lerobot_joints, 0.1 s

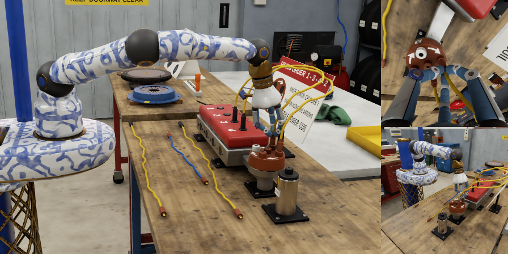R joints 47 67 70 64 -63 68 12, 688 -175 1001, 27 0 -96, 96 0 27, 5, tips 0 -9 145, 9 6 146, -10 7 146. Torso joints 582. Base. Camera 150 -1378 1437, 22 92 -31, 97 -22 2
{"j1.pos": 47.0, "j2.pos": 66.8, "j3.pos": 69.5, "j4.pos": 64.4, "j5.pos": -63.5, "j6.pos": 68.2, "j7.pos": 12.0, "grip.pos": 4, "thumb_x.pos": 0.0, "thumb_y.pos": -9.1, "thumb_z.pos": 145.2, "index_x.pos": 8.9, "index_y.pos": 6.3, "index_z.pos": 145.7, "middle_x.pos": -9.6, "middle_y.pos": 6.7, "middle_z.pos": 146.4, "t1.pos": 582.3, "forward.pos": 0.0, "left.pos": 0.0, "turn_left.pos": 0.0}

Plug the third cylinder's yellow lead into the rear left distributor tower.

{"j1.pos": 46.4, "j2.pos": 68.5, "j3.pos": 68.1, "j4.pos": 64.0, "j5.pos": -64.1, "j6.pos": 66.9, "j7.pos": 12.0, "grip.pos": 0, "thumb_x.pos": 0.0, "thumb_y.pos": -4.1, "thumb_z.pos": 143.7, "index_x.pos": -0.1, "index_y.pos": -0.1, "index_z.pos": 141.2, "middle_x.pos": 0.4, "middle_y.pos": -0.4, "middle_z.pos": 141.0, "t1.pos": 581.3, "forward.pos": 0.1, "left.pos": 0.0, "turn_left.pos": 0.0}
